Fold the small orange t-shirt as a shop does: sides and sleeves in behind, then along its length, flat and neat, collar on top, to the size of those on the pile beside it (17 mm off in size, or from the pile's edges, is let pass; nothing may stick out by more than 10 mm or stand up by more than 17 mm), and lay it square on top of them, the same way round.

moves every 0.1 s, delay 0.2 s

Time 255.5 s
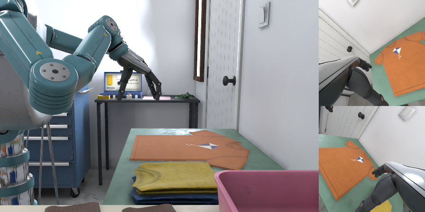C509 R485523465500600500596500529096t515488623i521606624m504606625e445511396 L476514543500600500404500471096t515512623i521394624m504394625e416482597

hold
B503498504
B509495515
B518490529
B527485543
B535481554
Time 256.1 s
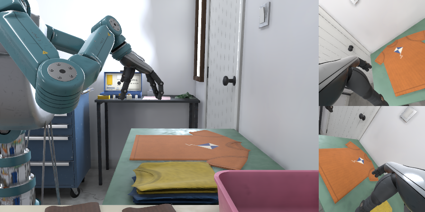C509 R492523471500600500594500535096t515488623i521606624m504606625e454511398 L478514548500600500406500465096t515512623i521394624m504394625e415482598

B540479562
B543478568
B545477571
B544477570
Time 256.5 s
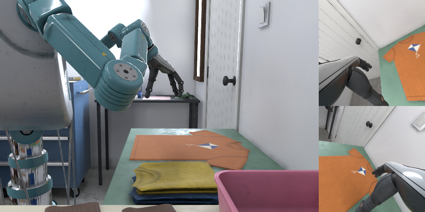C509 R510523489500600500586500551096t515488623i521606624m504606625e488511413 L483514563500600500414500449096t515512623i521394624m504394625e412482602

B542479565
B537481558
B530484548
B523488537
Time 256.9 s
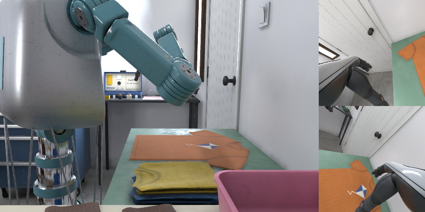C509 R527523515500600500574500567096t515488623i521606624m504606625e521510436 L486514582500600500426500433096t515512623i521394624m504394625e408482605

B514492523
B505497509
hold
hold
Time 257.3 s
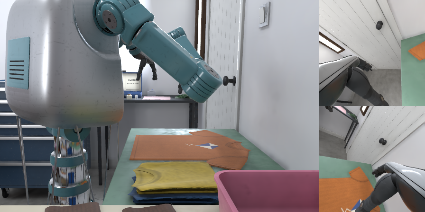C509 R532523526500600500568500573096t515488623i521606624m504606625e532511446 L486514589500600500431500427096t515512623i521394624m504394625e406482607

hold
hold
hold
hold
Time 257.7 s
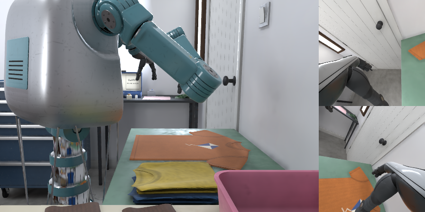C509 R532523526500600500569500573096t515488623i521606624m504606625e531511446 L485514589500600500431500427096t515512623i521394624m504394625e406482606

R501501500 L500501499500502500500
R503502501500499500500t500501500 L500503497500504500500t500499500
R504503501500498500500t500505501i500497501m500498500 L499505495500505500500t500495501i500503501m500502500
R504504501500498500500t500501501i500498501 L499505494500507500500t500499501i500502501
R505506501500497500500 L500506493500509500500
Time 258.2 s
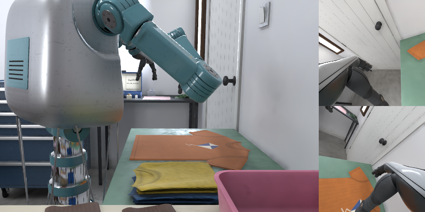C509 R533523526500600500568500573096t515489623i521606624m504606625e532510445 L485515588500600500429500430096t515511623i521394624m504394625e405482607

R506506501500497500500t500501500i500499500m500498500 L500507493500510500500t500499500i500501500m500502500
R508507502500496500500t500502501m500498500 L500509491500511500500t500498501
R509508502500496500500t500503501i500499500m500498500 L499510489500513500500t500497501i500501500m500503500
R510509502500495500500t500504501i500502499 L499511488500515500500t500496501i500498499m500501500
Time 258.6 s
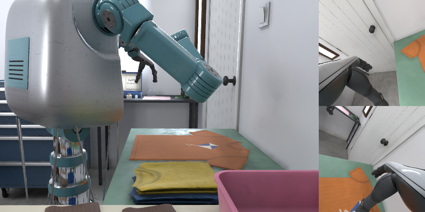C509 R535526527500600500564500577096t515491624i521600626m504603625e531510443 L485518584500600500419500442095t515509624i521400626m504397625e403484607

R510510502500495500500t500511502i500499500m500497500 L500512487500516500500t500489502i500501500m500503500
R511510503500495500500t500502500i500502499m500496500 L500512487499516500500t500498500i500498499m500503500
R511510503501495500500t500501499m500495500 L499513486499517500500t500499499m500504500
R511510503501495500500t500498499i500505498m500497500 L499513486500517500500t500502499m500503500
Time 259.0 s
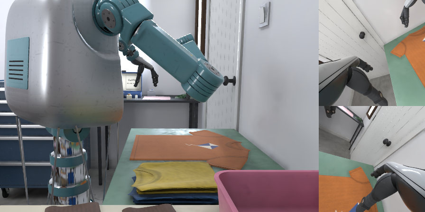C509 R539530527500600500559500581085t515498625i521595627m504601625e532509440 L485522580500600500408500460085t515502625i521405627m504399625e400486607

R511511502500495500500m500497500 L499513486500517500500m500504500
R511511502500494500500t500501499 L499513487500517500500t500499499e495501501
R511511503500494500500t500503500i501502498m500496500 L499513487500517500500t500497500i500498498m500504500e496500501
R511510503500495500500t500509501i500503499 L500512487499517500500t500491501i500497499
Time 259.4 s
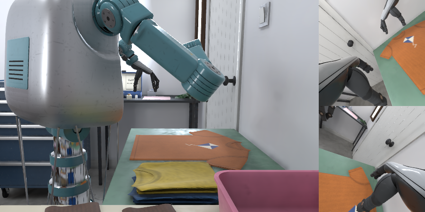C509 R545535529500600500551500586084t515497624i521595627m504596625e532508438 L485529573500600500401500488083t515503624i521405627m504404625e397488606

R511510503500495500500t500502500i500506498m500498500 L500512486499517500500t500498500i500494498
R511510503500495500500t500502500i500500499m500498500 L499512486500517500500t500498500i500500499m500502500
R511510503501495500500t500501499i500494499m500496500 L499513486500517500500t500499499i500506499m500504500
R511510502501494500500t500501500i500496500m500499500 L500513486499517500500t500499500i500504500m500501500
